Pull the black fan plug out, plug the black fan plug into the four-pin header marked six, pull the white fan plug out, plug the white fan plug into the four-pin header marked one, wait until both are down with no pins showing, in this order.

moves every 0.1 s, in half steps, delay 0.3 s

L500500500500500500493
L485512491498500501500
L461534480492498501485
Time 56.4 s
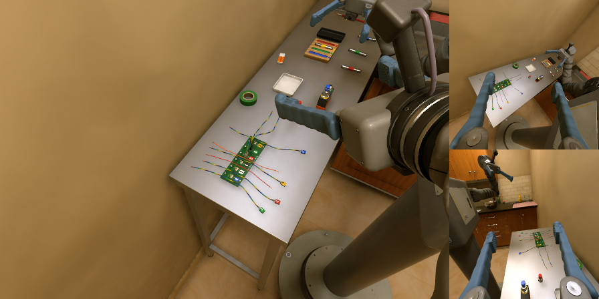C553 R570600422443507418417495556124e648653430 L533561321490550586595479523124e519583205

L435554465492496501500
L418566453494492501487
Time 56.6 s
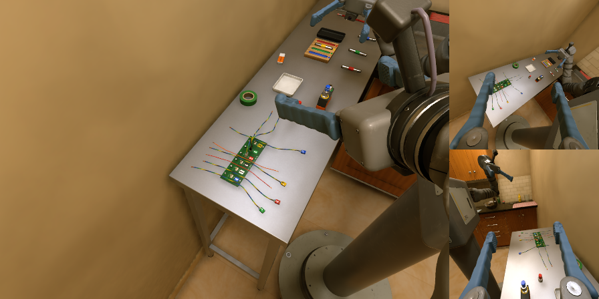C553 R570600422443507418418495556124e648653430 L533562321490550586595479523124e519583204

L413574444496488500500
L413580440498486501493
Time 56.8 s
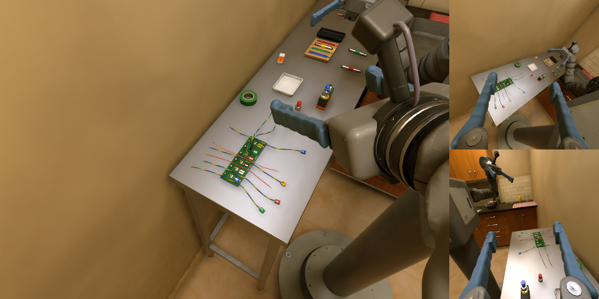C553 R570600422443507418418495556124e648653430 L527566318489552585595480524109e523586200

L421590443497488503500e632460408
L430600445498492505493
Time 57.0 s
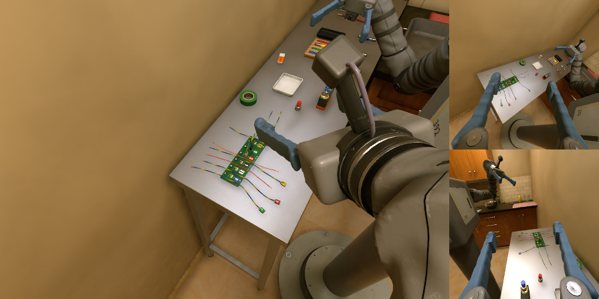C553 R570600422443507418418495556124e648653430 L520572314487553584594480527102e531589193

L440606447500492504500e645362433
L442604442507486506492e630360457
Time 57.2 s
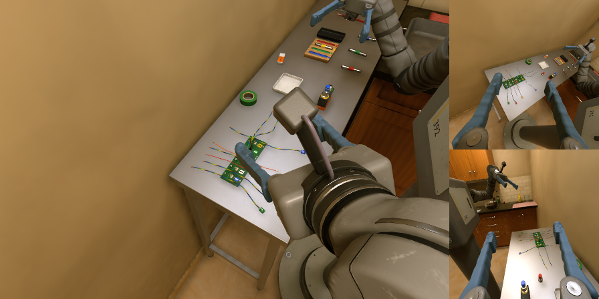C553 R570600422443507418418495556124e648653430 L512580309484553583593481530095e542587185

L447604438512482508500
L456606434517478508493
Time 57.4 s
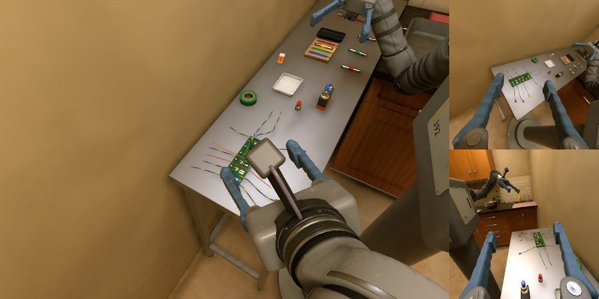C553 R570600422443507418418495556124e648653430 L507589304482553583593482532088e554577178

L467610438517478510500
L477608447516478511500
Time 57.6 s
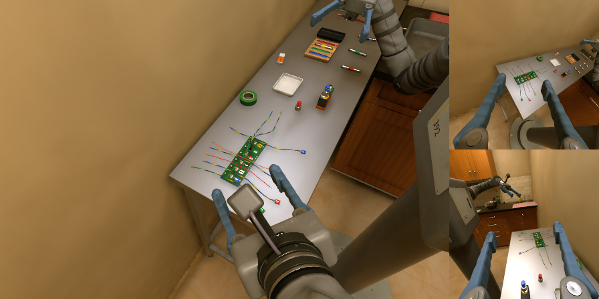C553 R570600422443507418418495556124e648653430 L502598300477550583592483535080e564566176

L484602457514480511493
L486592469508480509500
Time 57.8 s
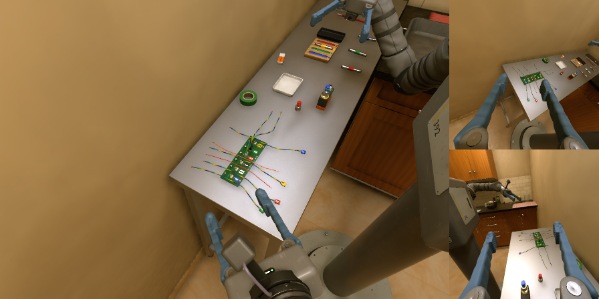C553 R570600422443507418418495556124e648653430 L499607294471545585590483540073e569564175

L487584480506482508500
L486580489504482505492
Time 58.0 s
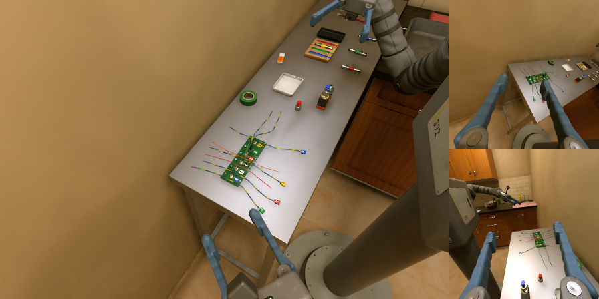C553 R570600422443507418418495556124e648653430 L497616290464539585588484544066e572568173

L483586512502480504500
L478596540498478501493e419552520
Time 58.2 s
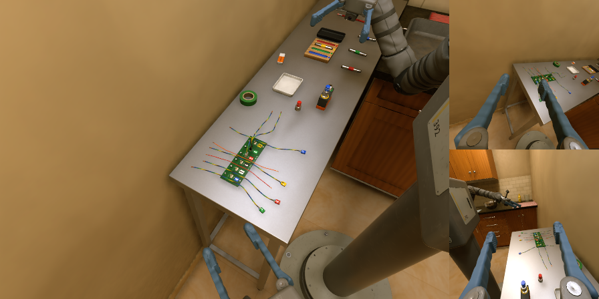C553 R570600422443507418418495556124e648653430 L496623288459536584586486549066e573572173

L477596573495478498500
L479588592491480493493
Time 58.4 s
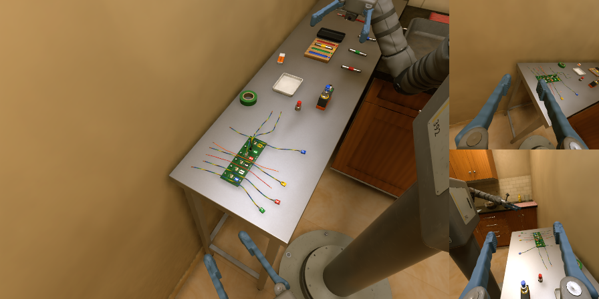C553 R570600422443507418418495556124e648653430 L494630288453534582583486553058e571578173

L492578606489482490500
L502566615486484489493e348560592
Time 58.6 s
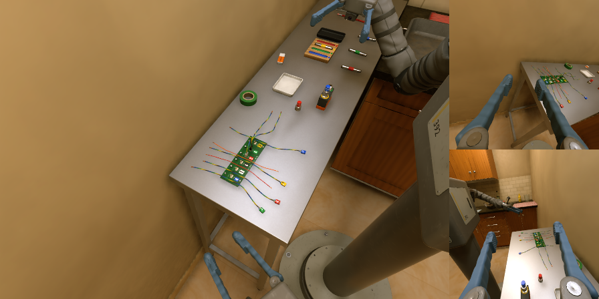C553 R570600422444507418417495556124e648653430 L492638294448534578580486559051e562582175

L513554621486486489500e350556611
L521544624484486489492
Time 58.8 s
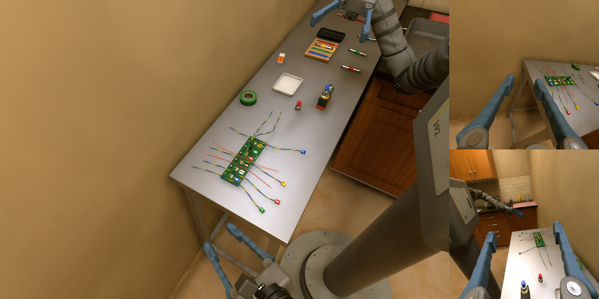C553 R570600422444507418417495556124e648653430 L490645303445538574576486563044e549587181

L532534624483486490500
L544526621483486490493
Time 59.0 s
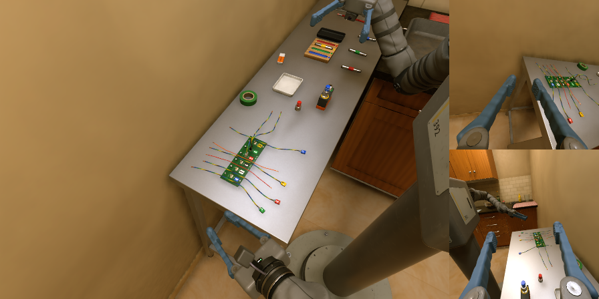C553 R570600422444507418417495556124e648653430 L491650313443543571573486567037e536592190

L555518618483486490500
L563512615481486491491e414560690
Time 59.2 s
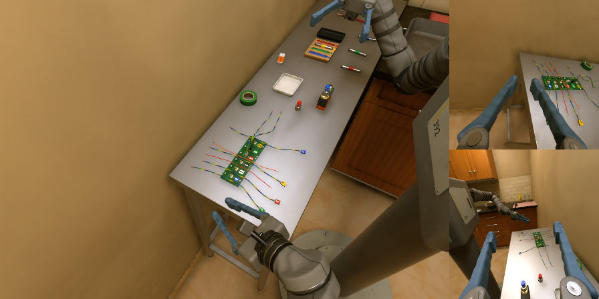C553 R570600422444507418417495556124e648653430 L493653324442548566570487570029e523597202

L569508609481484491500e434560701
L573504608480484494500
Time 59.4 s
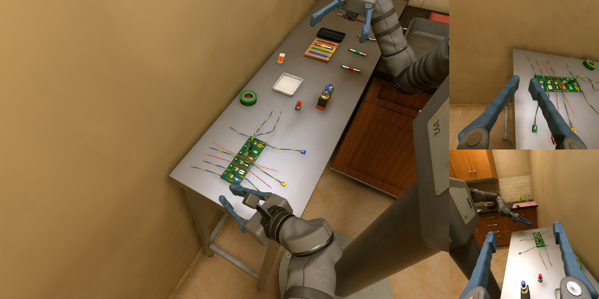C553 R570600422444507418417495556124e648653430 L498655334441553561567488574022e514603216

L578500606480486494500
L579496603480486494500
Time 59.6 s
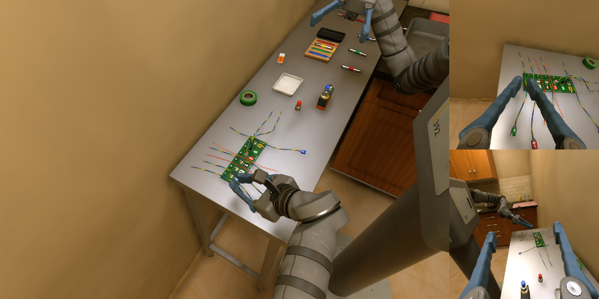C553 R570600422444507418417495556124e648653430 L504656344440558556563491577013e508608233

L572494591482488495500
L560494574488488497500
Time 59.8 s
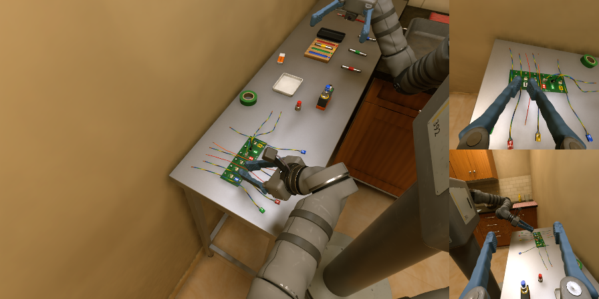C553 R570600422444507418417495556124e648653430 L510657353439562549559494580013e505614251

L538496547490492498500
L518498523496496500500
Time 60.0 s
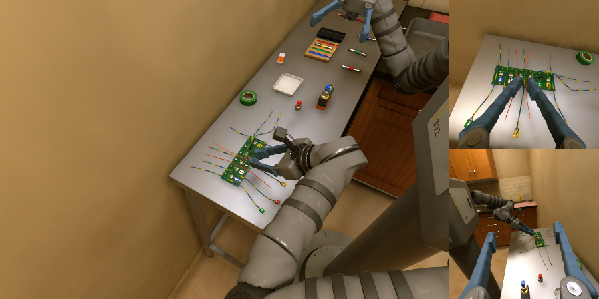C553 R570600422444507418417495556124e648653430 L517656362439566543556497583013e507618267

hold
hold
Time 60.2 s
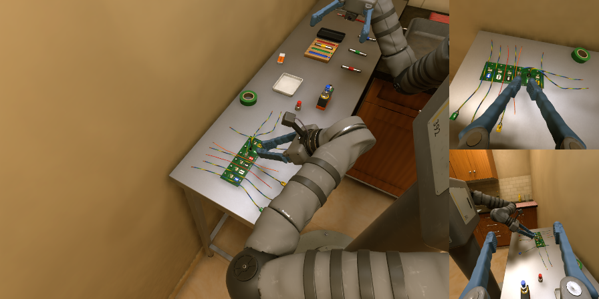C553 R570600422444507418417495556124e648653430 L521656367438568539553500585013e509621277

hold
L490514507
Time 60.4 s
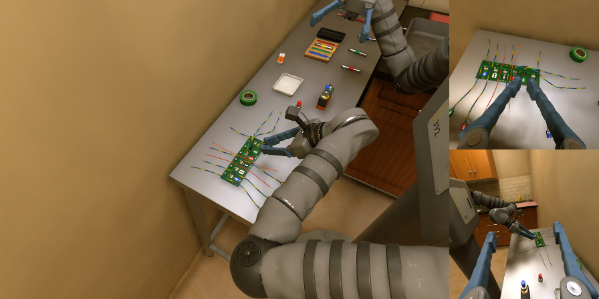C553 R570600422444507418417495556124e648653430 L522656368438568539553500585013e510621279

L480530513
L468544521
L462544523
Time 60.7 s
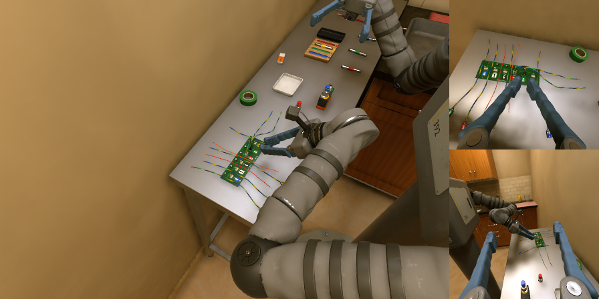C553 R570600422443507418417495556124e648653430 L522656368438568539553500585013e509621279

L462532523
L466518521
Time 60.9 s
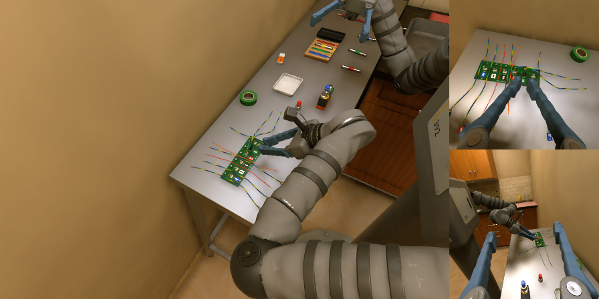C553 R570600422443507418418495556124e648653430 L520659370438568538553501585013e509622278

L471508519
L476502515
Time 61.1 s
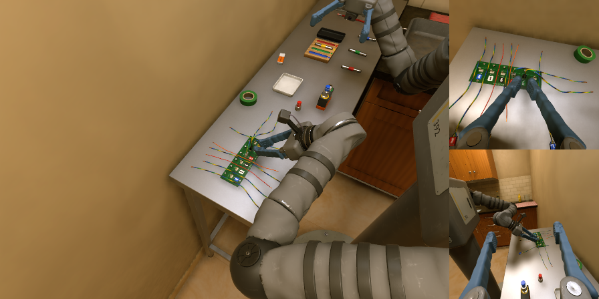C553 R570600422443507418418495556124e648653430 L516663372438568538553501585013e509621278

L484500509
hold
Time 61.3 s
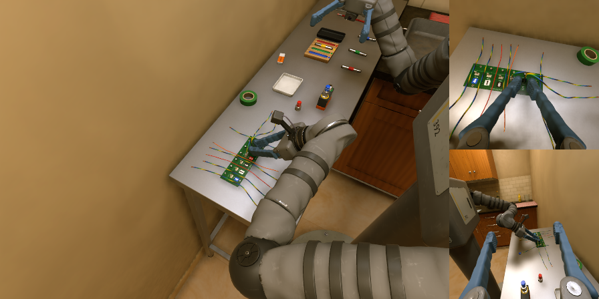C553 R570600422443507418418495556124e648653430 L513664373438568538553501585013e509620278

hold
hold
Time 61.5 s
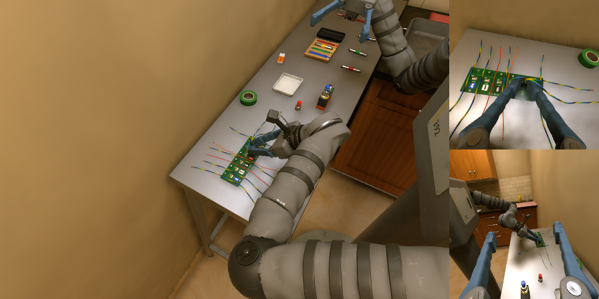C553 R570600422443507418418495556124e648653430 L511664375438568539553501585013e508619278

L500500500502500499487
hold
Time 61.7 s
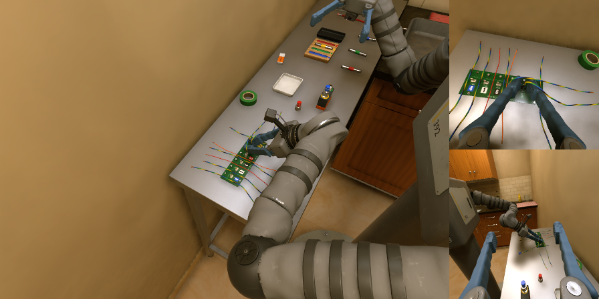C553 R570600422443507418418495556124e648653430 L511664375438568539553500585012e508619278

L500502500
hold
hold
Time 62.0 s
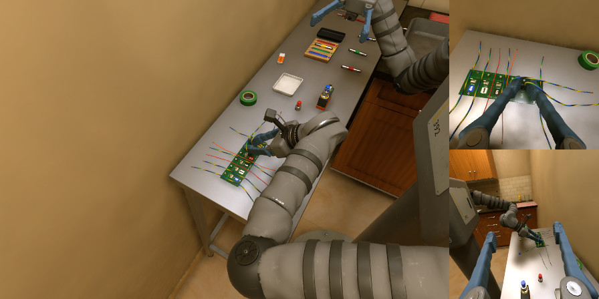C553 R570600422443507418418495556124e648653430 L511664375438568539553500585012e508619278

hold
hold
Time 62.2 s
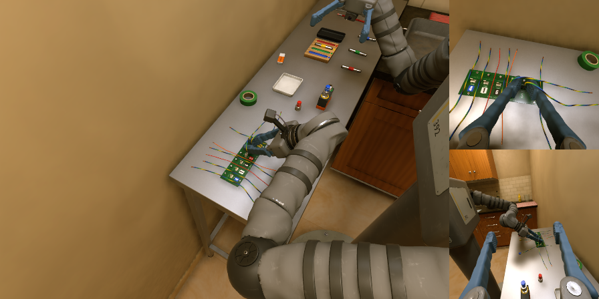C553 R570600422443507418417495556124e648653430 L511664375438568539553500585010e508619278

hold
L500496500
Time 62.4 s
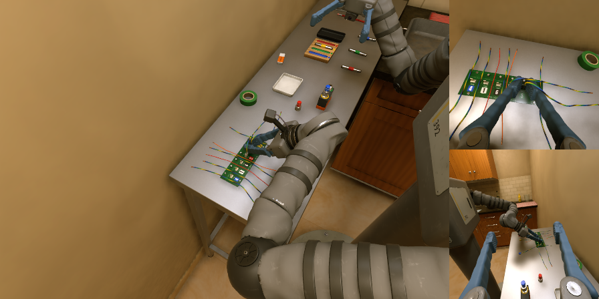C553 R570600422443507418417495556124e648653430 L511664375438568539553499585009e508619278

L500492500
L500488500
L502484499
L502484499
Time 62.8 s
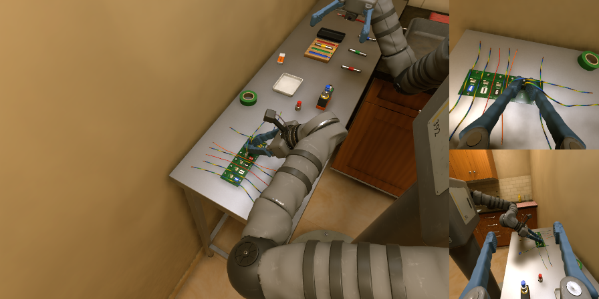C553 R570600422443507418418495556124e648653430 L511664375438568539553500585009e508619278

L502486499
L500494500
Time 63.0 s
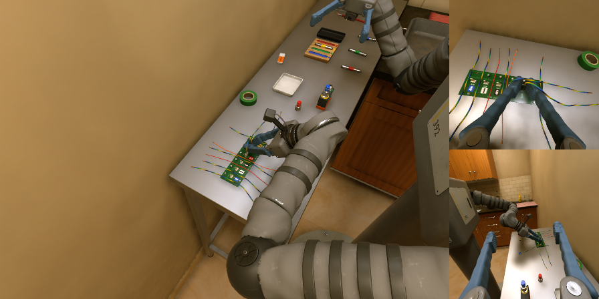C553 R570600422443507418417495556124e648653430 L511663375438568539553499585009e508619278

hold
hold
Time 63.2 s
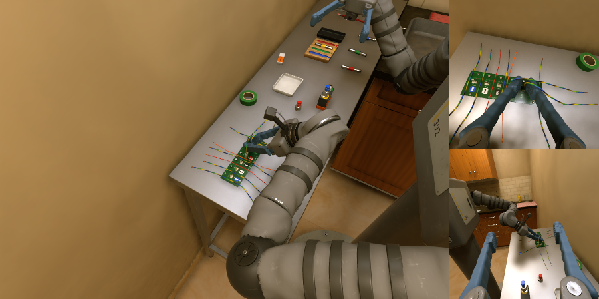C553 R570600422444507418417495556124e648653430 L511662375438568539553499585010e508618278

hold
hold
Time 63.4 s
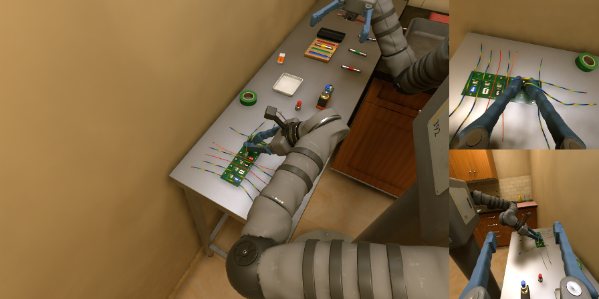C553 R570600422443507418417495556124e648653430 L511662375438568539553500585009e508618278

L500500500500500500510
L500502500500500500504
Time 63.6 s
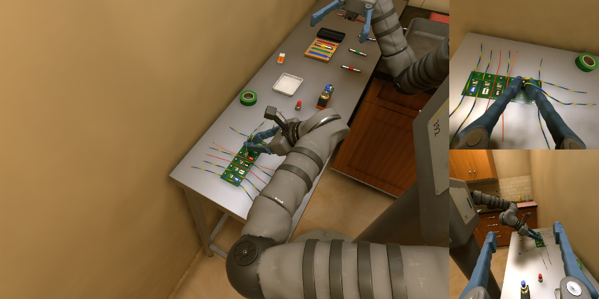C553 R570600422443507418418495556124e648653430 L511662375438568539553500585008e508618278

hold
L500504500
L500508500
L500512500
hold
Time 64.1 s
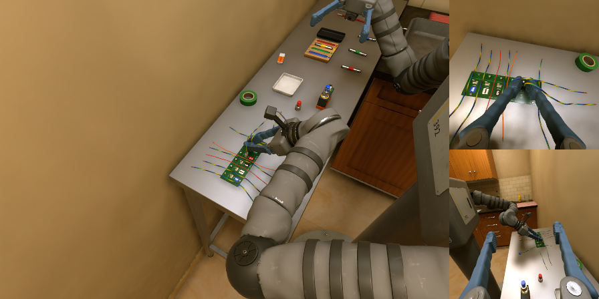C553 R570600422443507418418495556124e648653430 L511662375438568539553499585012e508618278

hold
hold
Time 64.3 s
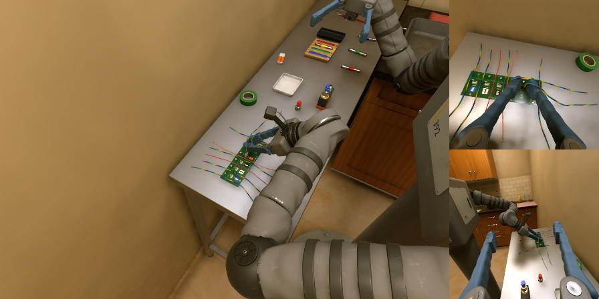C553 R570600422443507418418495556124e648653430 L511662375438568539553499585012e508619278

hold
L500500500500500500494
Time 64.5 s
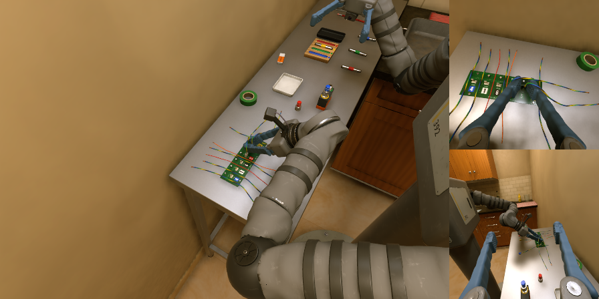C553 R570600422443507418417495556124e648653430 L511663375438568539553500585012e508619278

L500500500500500500494
L500500500500500500494
hold
L500500500500500500495
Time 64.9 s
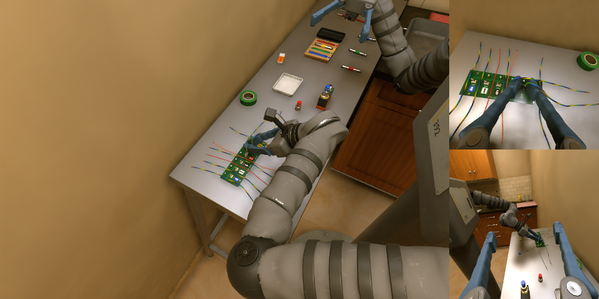C553 R570600422443507418417495556124e648653430 L511663375438568539553500585012e508619278

L500500500500500500495
L500500500500500500495
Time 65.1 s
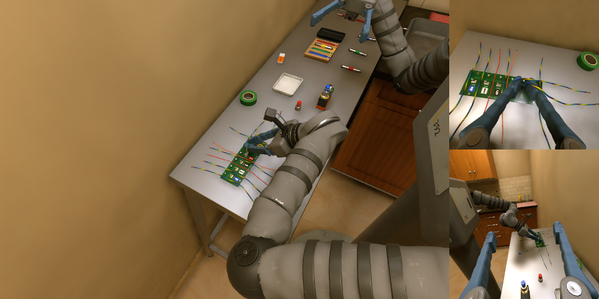C553 R570600422443507418417495556124e648653430 L511663375438568539553500585009e508619278

hold
hold
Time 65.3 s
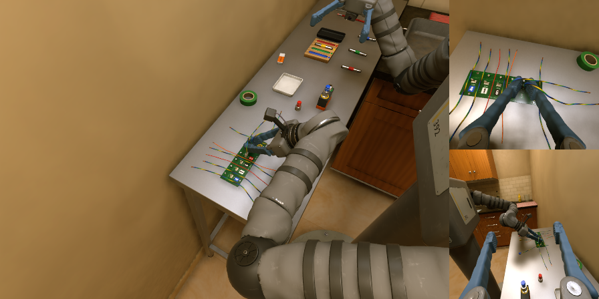C553 R570600422443507418417495556124e648653430 L511663375438568539553500585009e508619278

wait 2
L500498500
L500494500
L500490500
L500490500
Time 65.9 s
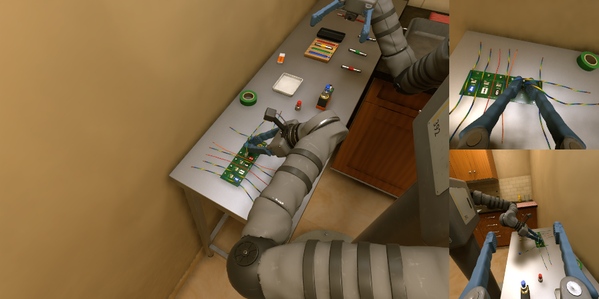C553 R570600422443507418417495556124e648653430 L511663375438568539553500585009e508619278

L500492500
hold
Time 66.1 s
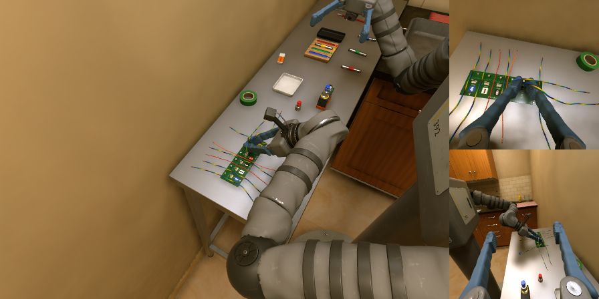C553 R570600422443507418417495556124e648653430 L511662375438568539553500585009e508619278

hold
hold
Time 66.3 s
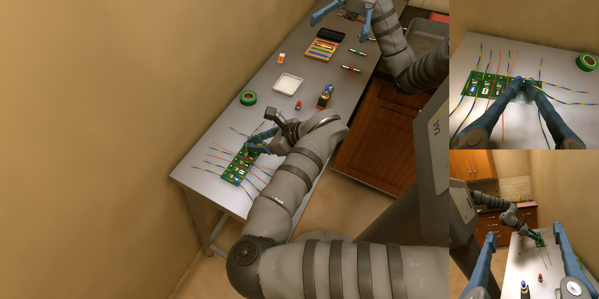C553 R570600422443507418417495556124e648653430 L511662375438568539553500585009e508618278

L515500489
L527500477
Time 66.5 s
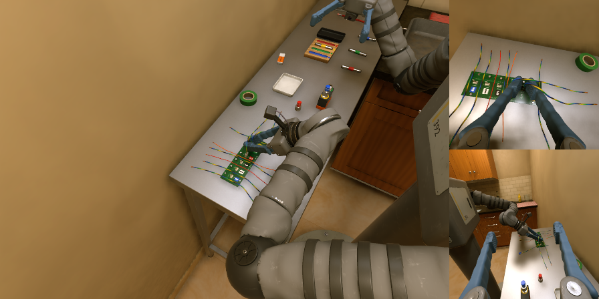C553 R570600422443507418417495556124e648653430 L511661375438568539553500585009e508618278

L528502459
L514502446
L489502435
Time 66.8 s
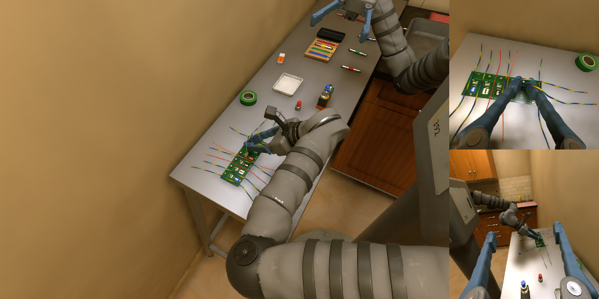C553 R570600422443507418418495556124e648653430 L512661374438568539553499585009e508619278

L468502436
L453500457
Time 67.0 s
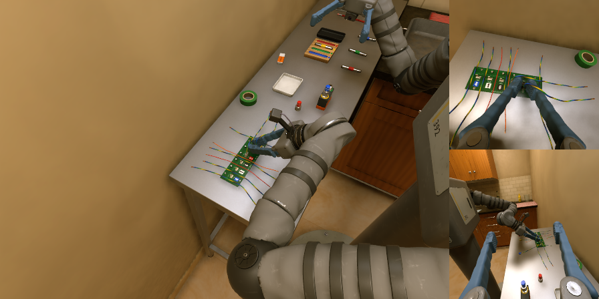C553 R570600422443507418418495556124e648653430 L515661371438568539553499585009e508620275

L450500485
L455500506
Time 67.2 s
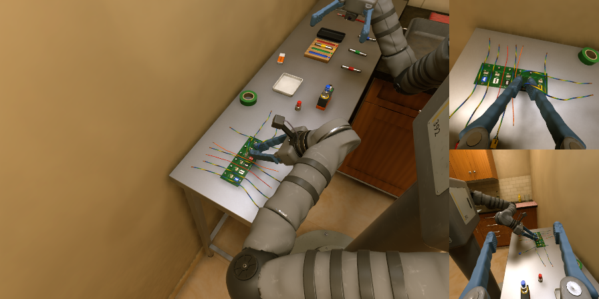C553 R570600422443507418418495556124e648653430 L514662365438568539553499585009e507619268

L461500515
L477498512
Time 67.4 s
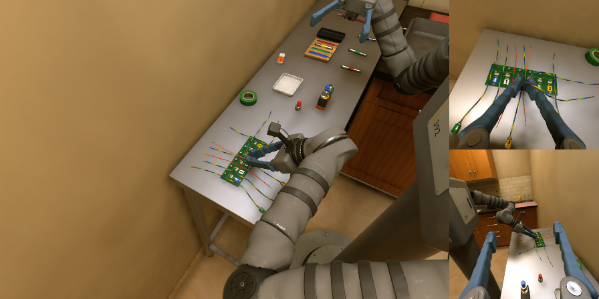C553 R570600422443507418418495556124e648653430 L510662361438568539553499585009e506617264

L488498507
L499500503
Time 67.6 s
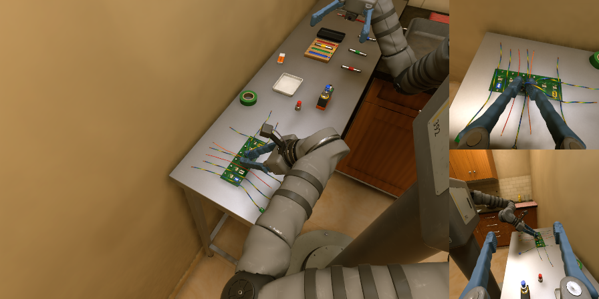C553 R570600422443507418418495556124e648653430 L506662362438568539553500585009e505616264

hold
hold
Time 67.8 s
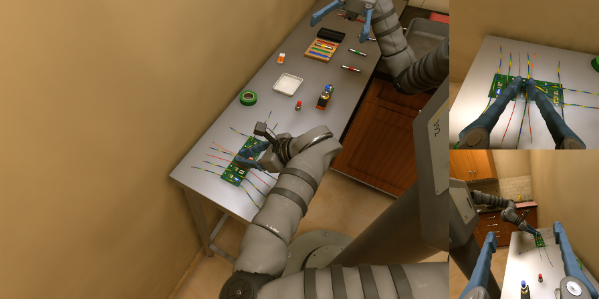C553 R570600422443507418418495556124e648653430 L503662363438568539553500585009e505615264

L500500500
hold
